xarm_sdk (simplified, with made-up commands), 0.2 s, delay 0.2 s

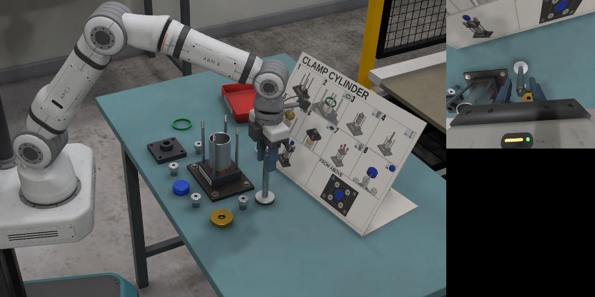R 610 -199 125, 0 0 -100, 31 -95 0, 38. Camera 336 -1386 1027, 12 81 -58, 99 -14 0
arm.set_servo_cartesian([610.5, -199.3, 125.4, -179.8, 0.2, 18.1])
arm.set_gripper_position(290)

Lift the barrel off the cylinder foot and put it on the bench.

arm.set_servo_cartesian([610.4, -199.3, 163.2, -179.7, 0.3, 18.1])
arm.set_gripper_position(576)
